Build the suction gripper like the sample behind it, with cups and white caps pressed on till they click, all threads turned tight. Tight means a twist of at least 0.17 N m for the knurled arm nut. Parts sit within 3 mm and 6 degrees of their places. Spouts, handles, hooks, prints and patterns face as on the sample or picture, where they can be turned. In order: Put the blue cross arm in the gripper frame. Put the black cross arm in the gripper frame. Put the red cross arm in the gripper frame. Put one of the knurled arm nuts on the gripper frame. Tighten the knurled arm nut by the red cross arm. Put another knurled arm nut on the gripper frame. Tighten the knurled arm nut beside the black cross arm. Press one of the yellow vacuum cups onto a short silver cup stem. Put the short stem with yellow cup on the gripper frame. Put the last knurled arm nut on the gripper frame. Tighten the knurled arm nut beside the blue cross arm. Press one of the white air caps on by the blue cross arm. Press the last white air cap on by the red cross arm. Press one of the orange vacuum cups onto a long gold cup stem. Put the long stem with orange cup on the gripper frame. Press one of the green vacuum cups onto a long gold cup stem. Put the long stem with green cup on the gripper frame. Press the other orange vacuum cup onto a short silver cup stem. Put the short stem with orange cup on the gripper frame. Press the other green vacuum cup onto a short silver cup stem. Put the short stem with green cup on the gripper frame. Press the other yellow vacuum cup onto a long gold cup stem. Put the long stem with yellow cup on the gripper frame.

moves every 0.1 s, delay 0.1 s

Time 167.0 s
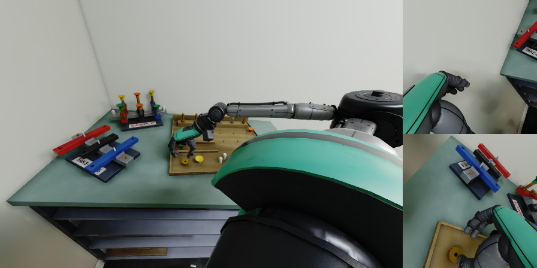C536 R496601343500600500401500512035t515522624i523572625m507572625r490541566l479539560e595529311 L416533247499600500582501442096t515512623i521394624m504394625r487393622l472396602e405520161 E445531

R504504499500499500500
hold
hold
R500506501
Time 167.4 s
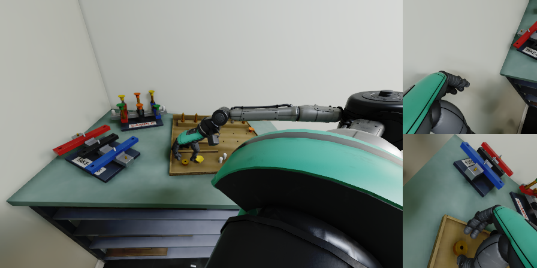C536 R497602342500600500401500511035t515522624i523572625m507572625r490541566l479539560e595529310 L416533247499600500582501442096t515512623i521394624m504394625r487393622l472396602e405520161 E445531

R500512502
R500515502
R501513501
R501508500
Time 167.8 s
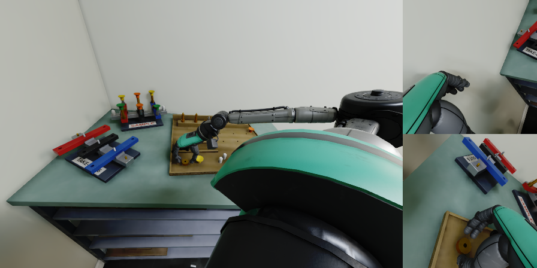C536 R497607343500600500401500511035t515522624i523572625m507572625r490541566l479539560e594530312 L416533247499600500582501442096t515512623i521394624m504394625r487393622l472396602e405520161 E445531

R500503499
hold
hold
Rt500502500i500498500m500498500
R500500501t500507500i500492500m500492500
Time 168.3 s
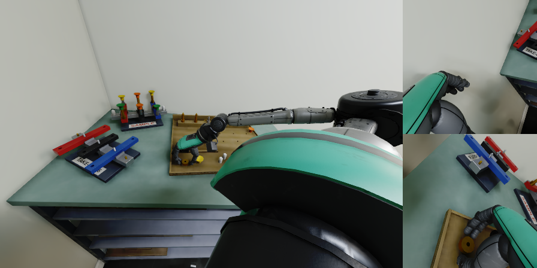C536 R497608343500600500401500511035t515522624i523572625m507572625r490541566l479539560e594530312 L416533247499600500582501442096t515512623i521394624m504394625r487393622l472396602e405520161 E445531

Rt500506500i500494500m500494500
R500500500i500499500m500498500r500500499l500500499
Rt500499500i500499500m500499500r500499500l500501500
Rt500503500i500495500m500495500
Ri500496500m500495500l500500501
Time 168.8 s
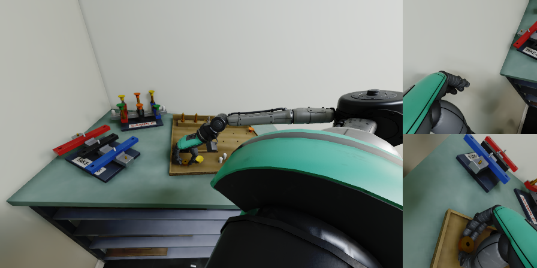C536 R497608343500600500401500511025t515527624i523567625m507566625r490540566l479539559e594530313 L416533247499600500582501442096t515512623i521394624m504394625r487393622l472396602e405520161 E445531

Ri500495500m500495500
Rt500504499i500499499m499499499r500501499l500499500
Rt501510498i499496499m499497498r500500497l500500497
Rt501515496i499495498m499495497l501500497
Rt501514496i499494498r500500497
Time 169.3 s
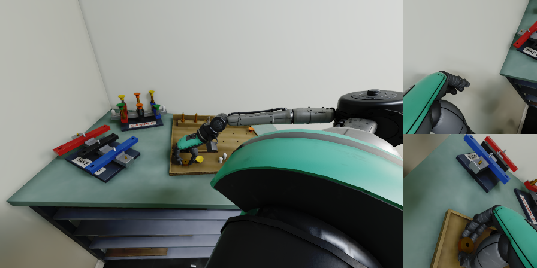C536 R497608343500600500401500511021t515528624i524564625m506564625r490540564l478539558e594530313 L416533247499600500582501442096t515512623i521394624m504394625r487393622l472396602e405520161 E445531

R500499500t501514496i499492498m500493498r500500497l501501497
R499491500
R496482500r500500497
R482476502500498500500r500500497l500500498
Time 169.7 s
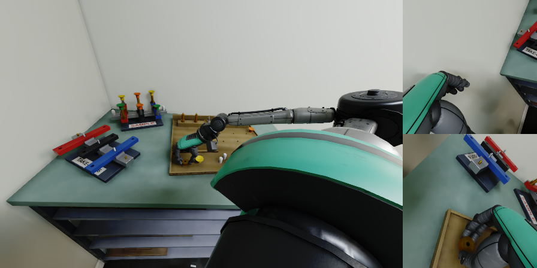C536 R497606343500600500401500511019t515529624i524564626m506563625r490540561l479540555e594530312 L416533247499600500582501442096t515512623i521394624m504394625r487393622l472396602e405520161 E445531

R466475504500496500500
R455477505500495500500r500501497l500500498
R451481506500495500500
R450483506500495500500l500501498
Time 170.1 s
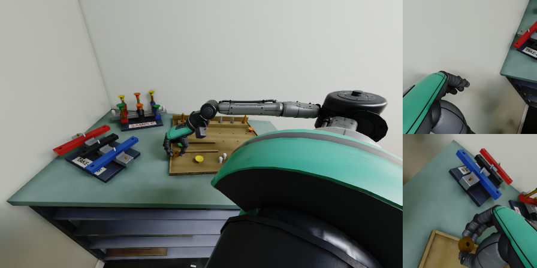C536 R482596344500600500400500506019t515529624i524564626m506563625r490540558l479540553e584536324 L416533247499600500582501442096t515512623i521394624m504394625r487393622l472396602e405520161 E445531

R449484505500495500500
R449485505501495500500r500501499
R449486505501495500500
R449488505500495501500e450517520
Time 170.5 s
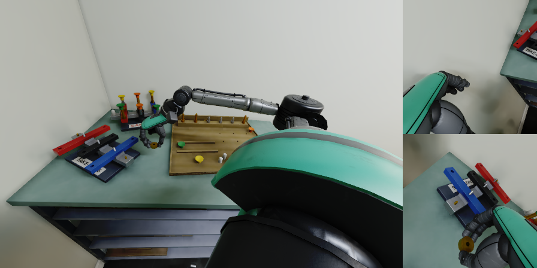C536 R461590347500600500400500499019t515529624i524564626m506563625r490541557l478541551e565546336 L416533247499600500582501442096t515512623i521394624m504394625r487393622l472396602e405520161 E445531

R448488505500495501500r499502499l500501499e449512516
R448489506501495500500e447509512
R449490506501495500500e445507508
R448490505501495501500e444503504
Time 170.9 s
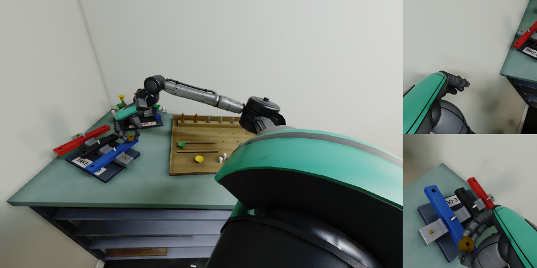C536 R439586349501600499400501491019t515529624i524564626m506563625r490543556l478542551e542550342 L416533247499600500582501442096t515512623i521394624m504394625r487393622l472396602e405520161 E445531

R448491505501495501500
R448492506501495501500
R448493506501495501500
R448496506501495501500
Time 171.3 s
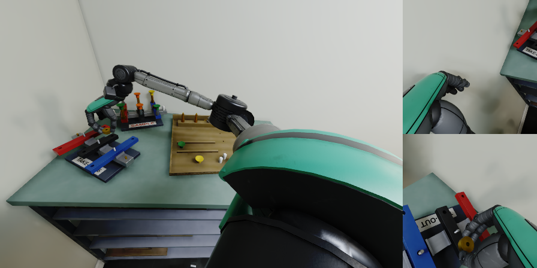C536 R417582351500600499401500484019t515529624i524564626m506563625r490543556l478542551e518550340 L416533247499600500582501442096t515512623i521394624m504394625r487393622l472396602e405520161 E445531

R450499506501495501500
R460503505501496501500
R473507504
R487506504501499501500
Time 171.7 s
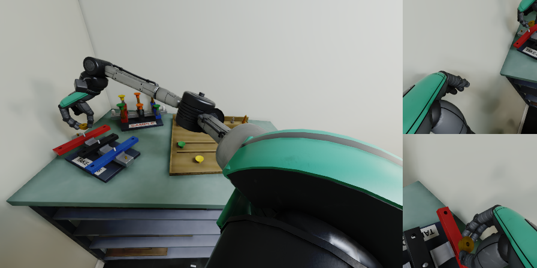C536 R399583352501600499403500477019t515529624i524564626m506563625r490543556l478542551e497548331 L416533247499600500582501442096t515512623i521394624m504394625r487393622l472396602e406520161 E445531

hold
R501500501
R501500500
hold
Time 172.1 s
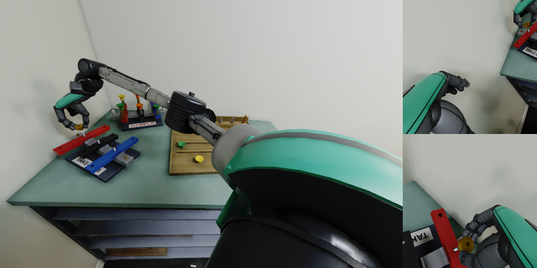C536 R397584353500600499403500477019t515529624i524564626m506563625r490543556l478542551e496548330 L416533247499600500582501442096t515512623i521394624m504394625r487393622l472396602e405520161 E445531

hold
R500500500
R501503500
R502505500
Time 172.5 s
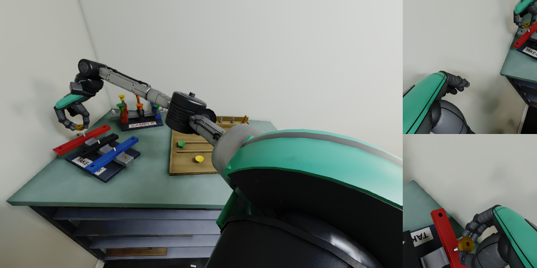C536 R397585353500600500403500477019t515529624i524564626m506563625r490543556l478542551e496548330 L416533247499600500582501442096t515512623i521394624m504394625r487393622l472396602e405520161 E445531

R502505500
R501505499
R500506499
R500506500
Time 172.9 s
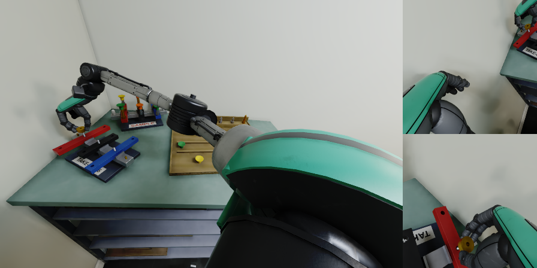C536 R397587353500600500403500477019t515529624i524564626m506563625r490543556l478542551e497550330 L416533247499600500582501442096t515512623i521394624m504394625r487393622l472396602e405520161 E445531

R501505500
R501505500
R501505500
R500506500
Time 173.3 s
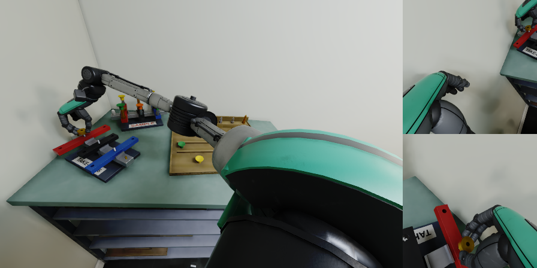C536 R397590353500600500403500477019t515529624i524564626m506563625r490543556l478542551e497551331 L416533247499600500582501442096t515512623i521394624m504394625r487393622l472396602e405520161 E445531

R500505500i499491497
hold
R501500499
hold
hold
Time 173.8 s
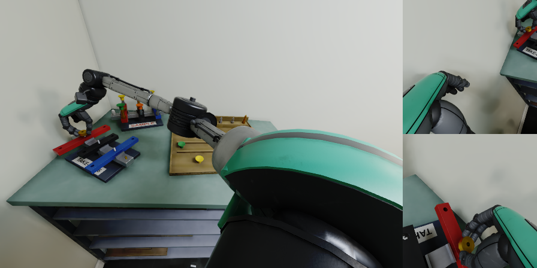C536 R397591353500600500403499477020t514528624i524564626m506564626r490543556l478542551e497551330 L416533247499600500582501442096t515512623i521394624m504394625r487393622l472396602e405520161 E445531

Rt501507499i499495499m500496499
R501499499t500501500i500499500m500499500
Rt500499500i500501500m500501500
Rt500499500i500502500m500502500
Rt500498500i500502500m500502500
Rt500497500i500503500m500503500
Rm500503500
hold
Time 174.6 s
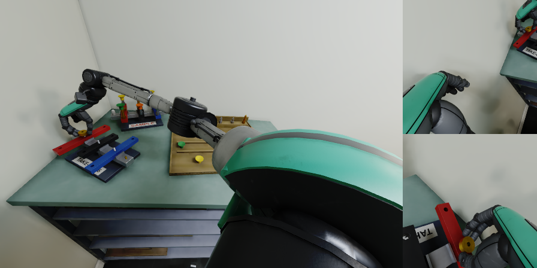C536 R397591353500600500403500477027t514525624i524568626m506567626r490543556l478542551e497551330 L416533247499600500582501442096t515512623i521394624m504394625r487393622l472396602e405520161 E445531

R499499498i500501500m500502500r500499501l500500501
R494499489t501500500r500498504l500498504
R492498480l500499503e499497500
R506499485r500499506l501498505
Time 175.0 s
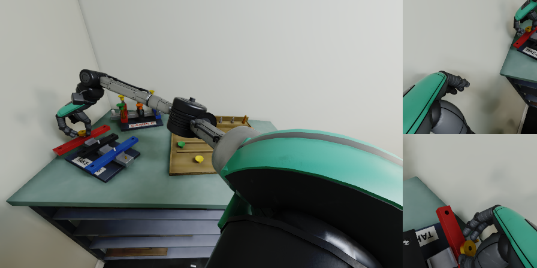C536 R395591349500600500403500477031t514523624i524569626m506569626r490541559l478540553e497551330 L416533247499600500582501442096t515512623i521394624m504394625r487393622l472396602e405520161 E445531

R522499500l501499504
R518501522r500499504
R501499539500500500500r500499503l501499502
R484500534m500497499r500500502l500500502
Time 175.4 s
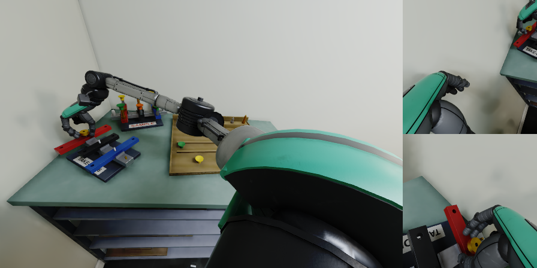C536 R400591356500600500403499477031t515525624i524569626m506572626r490540564l478539557e499551332 L416533247499600500582501442096t515512623i521394624m504394625r487393622l472396602e405520161 E445531

R472499510m500497499
R476499488r500500501l500500501
R489499476
R502501473t501506499
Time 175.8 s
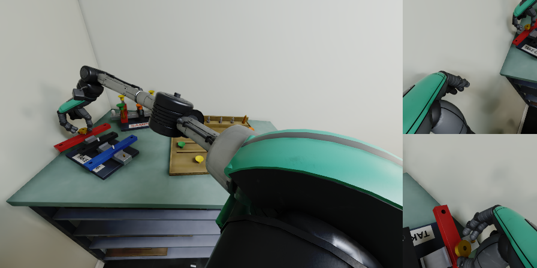C536 R392591354500600500403500477031t514523625i524569626m506569625r490540565l478539559e489548325 L416533247499600500582500442096t515512623i521394624m504394625r487393622l472396602e406520161 E445531

R509501475
R519501485t501500500
R528500497e534504520
R519499519r500500501
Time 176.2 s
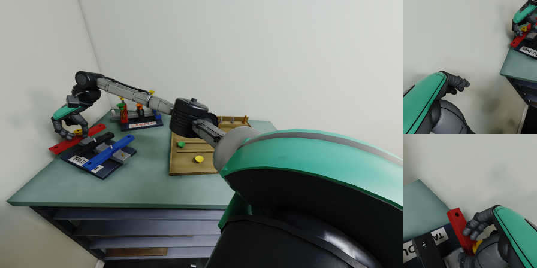C536 R399591348500600501403500477029t515525624i524569626m506569625r490540565l478539559e502552333 L416533247499600500582500442096t515512623i521394624m504394625r487393622l472396602e405520161 E445531

R501499537
R484499535m499500500
R472499514
R475500491
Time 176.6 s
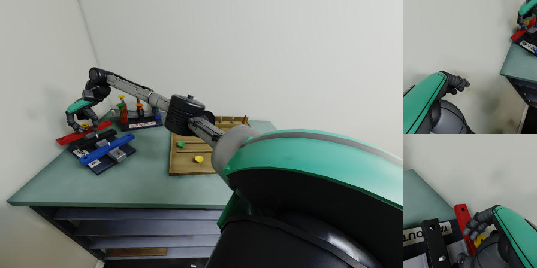C536 R395591359500600499403500477029t515525624i524569626m506569625r490540566l478539559e490548325 L416533247499600500582501442096t515512623i521394624m504394625r487393622l472396602e405520160 E445531

R489499477
R503499474
R509500475
R518501483
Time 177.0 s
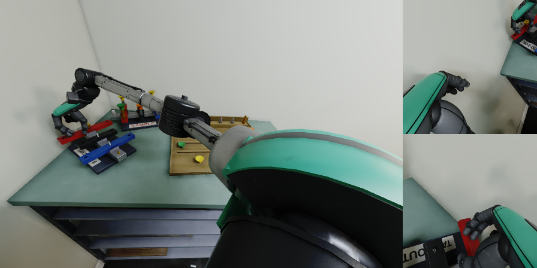C536 R394591349500600500403500477029t515525624i524569626m506569625r490540566l478539559e494551329 L416533247499600500582501442096t515512623i521394624m504394625r487393622l472396602e405520161 E445531

R527501495e535505520
R519500516
R502498536
R486499534
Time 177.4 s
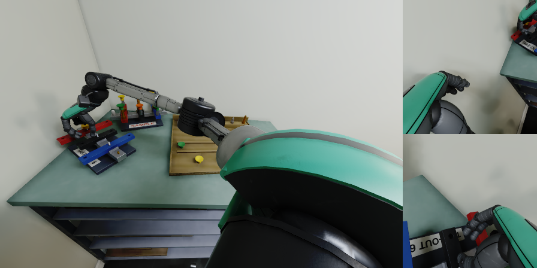C536 R400591355499600500403500477028t516526624i524569626m506569625r490540566l478539559e499551332 L416533247499600500582501442096t515512623i521394624m504394625r487393622l472396602e405520161 E445531

R474500514
R474499492
R488498478
R502499475
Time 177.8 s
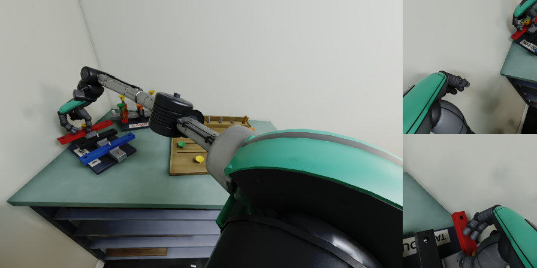C536 R392591355500600500403500477029t516525624i524569626m506569625r490540566l478539559e489548325 L416533247500600500582500442096t515512623i521394624m504394625r487393622l472396602e406520161 E445531

R509501475
R516501482
R526501494e535505520
R521500514
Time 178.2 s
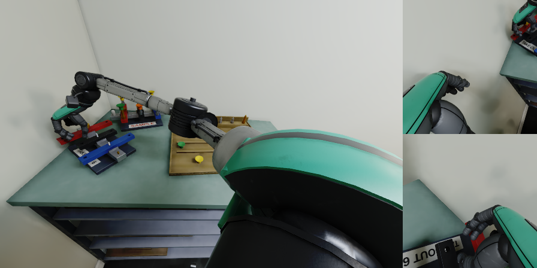C536 R399591348500600501403500477029t516525624i524569626m506569625r490540566l478539559e502552333 L416533247499600500582500442096t515512623i521394624m504394625r487393622l472396602e405520161 E445531

R505499534
R488498536
R475500517t498498501
R472499494t499499500
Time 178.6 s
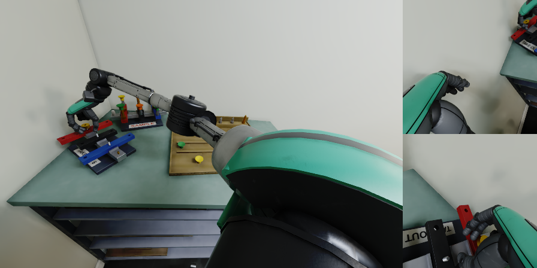C536 R396591359500600499403500477029t516525624i524569626m506569625r490540566l478539559e491548326 L416533247499600500582501442096t515512623i521394624m504394625r487393622l472396602e405520160 E445531

R486499479
R500499475
R508501474
R516500481
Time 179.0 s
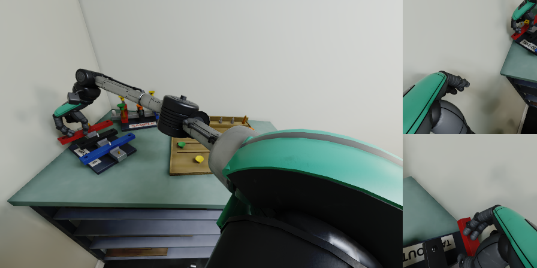C536 R393591350500600500403500477030t515524624i524569626m506569625r490540566l478539559e494551328 L416533247499600500582501442096t515512623i521394624m504394625r487393622l472396602e405520161 E445531

R527501493e536504522
R522500512e522500513
R506499532
R489498537
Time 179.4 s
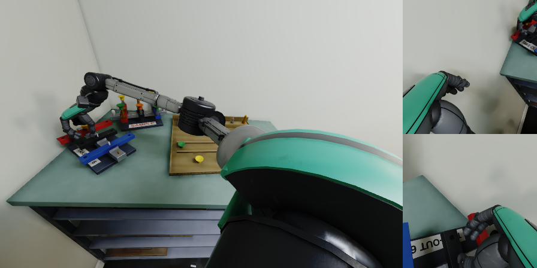C536 R400591354499600500403499477028t516526624i524569626m506569625r490540566l478539559e501551333 L416533247499600500582501442096t515512623i521394624m504394625r487393622l472396602e405520161 E445531

R476500520
R472500496
R485499480
R500499475
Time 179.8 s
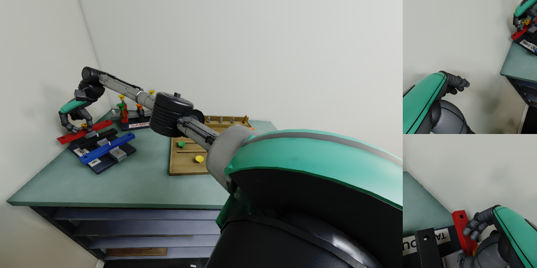C536 R392591355500600499403500477030t515524624i524569626m506569625r490540566l478539559e489547324 L416533247499600500582500442096t515512623i521394624m504394625r487393622l472396602e406520161 E445531

R508501474
R514500480
R525500491
R523500510
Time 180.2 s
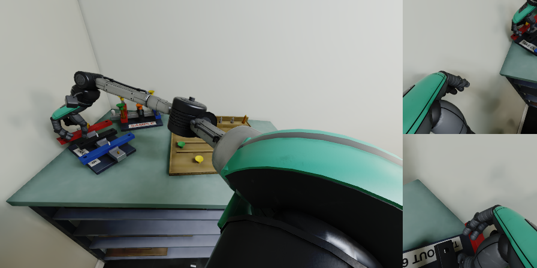C536 R398591348500600501403500477030t515524624i524569626m506569625r490540566l478539559e501552333 L416533247499600500582500442096t515512623i521394624m504394625r487393622l472396602e405520161 E445531

R508499531
R491499538
R478500521
R472499498
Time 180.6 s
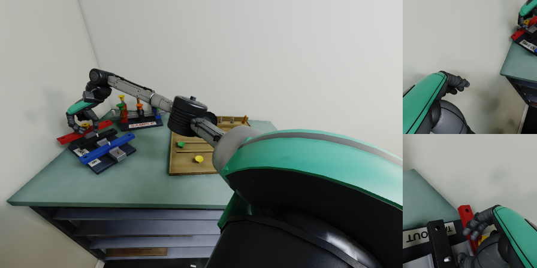C536 R397592359500600499403500477029t515525624i524569626m506569625r490540566l478539559e492549327 L416533247499600500582501442096t515512623i521394624m504394625r487393622l472396602e405520160 E445531

R483499482
R498499475e517506513
R507501474
R514501479
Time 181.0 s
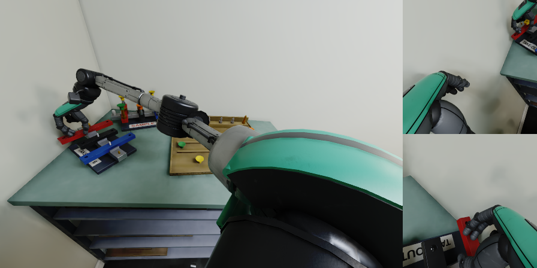C536 R393591350500600500403500477030t515524624i524569626m506569625r490540566l478539559e493550328 L416533247499600500582501442096t515512623i521394624m504394625r487393622l472396602e405520161 E445531

R524501490
R524500508
R510499529
R493498539
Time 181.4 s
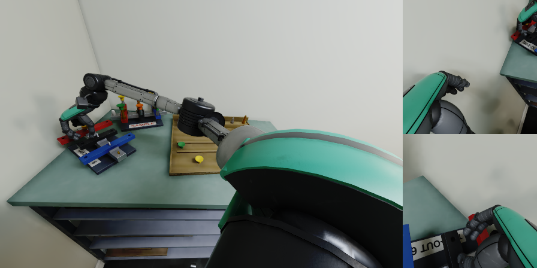C536 R400592353500600500403500477028t517526624i524569626m506569625r490540566l478539559e501552333 L416533247499600500582501442096t515512623i521394624m504394625r487393622l472396602e405520161 E445531

R478499523
R471499500
R481499483
R497499475
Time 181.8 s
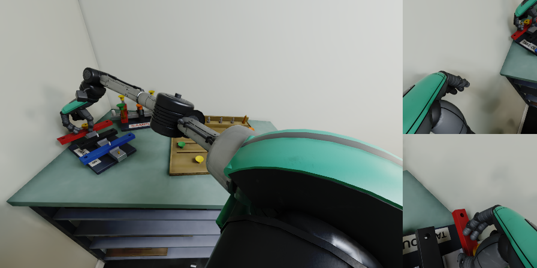C536 R392592356500600499403500477030t515524624i524569626m506569625r490540566l478539559e488547324 L416533247499600500582500442096t515512623i521394624m504394625r487393622l472396602e406520161 E445532

R507501474
R513500478e529507520
R523500489
R525501505
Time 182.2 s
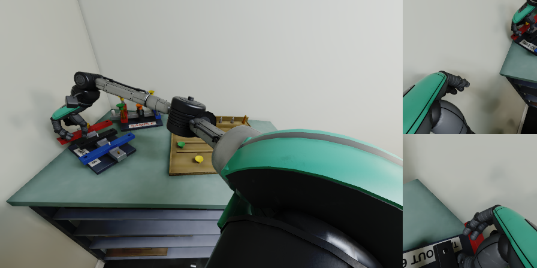C536 R397592348500600501403500477030t515524624i524569626m506569625r490540566l478539559e500551332 L416533247499600500582500442096t515512623i521394624m504394625r487393622l472396602e405520161 E445531

R511500526
R495498539
R480498526
R471500503
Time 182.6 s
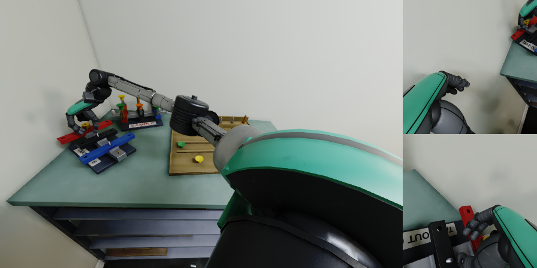C536 R397592359500600499403500477029t515525624i524569626m506569625r490540566l478539559e493549328 L416533247499600500582501442096t515512623i521394624m504394625r487393622l472396602e405520160 E445531

R479499484
R495499475
R507500474
R512500477
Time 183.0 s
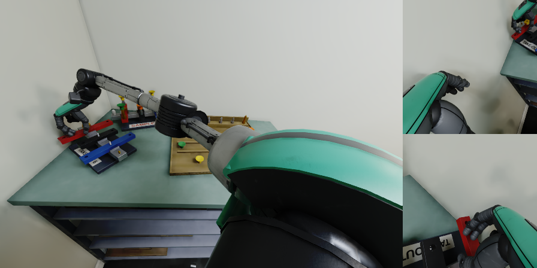C536 R393592351500600500403500477030t515524624i524569626m506569625r490540566l478539559e493550328 L416533247499600500582501442096t515512623i521394624m504394625r487393622l472396602e405520161 E445531

R522501487e533505520
R526501503
R513499525
R496498539
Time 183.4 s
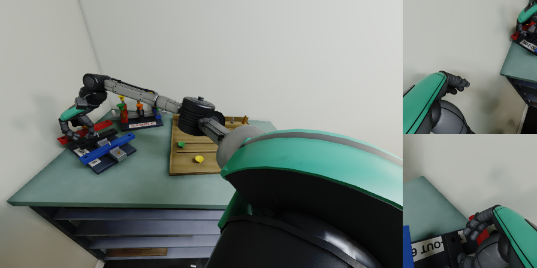C536 R401592352500600500403500477029t516525624i524569626m506569625r490540566l478539559e502552334 L416533247499600500582501442096t515512623i521394624m504394625r487393622l472396602e405520161 E445531

R480499527
R471500504
R478499485
R494498476
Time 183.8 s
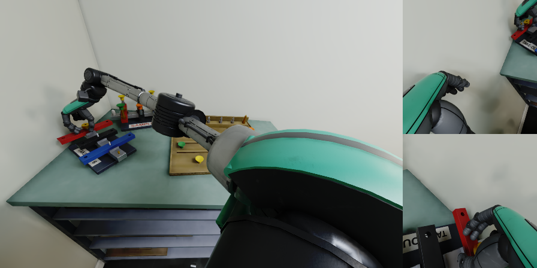C536 R392592356500600499403500477030t515524624i524569626m506569625r490540566l478539559e488547323 L416533247499600500582500442096t515512623i521394624m504394625r487393622l472396602e406520161 E445532

R506500474
R510500478
R514501493
R516500508
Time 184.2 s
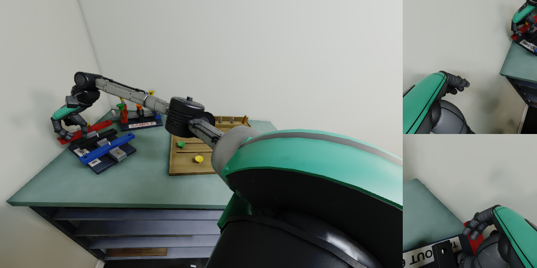C536 R395592349500600500403500477030t515524624i524569626m506569625r490540566l478539559e497551331 L416533247499600500582501442096t515512623i521394624m504394625r487393622l472396602e405520160 E445531

R509500514
R499500511
hold
R498499501
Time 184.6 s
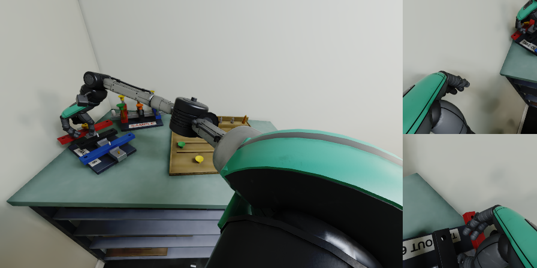C536 R397592353500600500403500477030t515524624i524569626m506569625r490540566l478539559e497551331 L416533247499600500582501442096t515512623i521394624m504394625r487393622l472396602e405520161 E445531

hold
hold
R500492500500502500500e502493502
R500484501500505500500
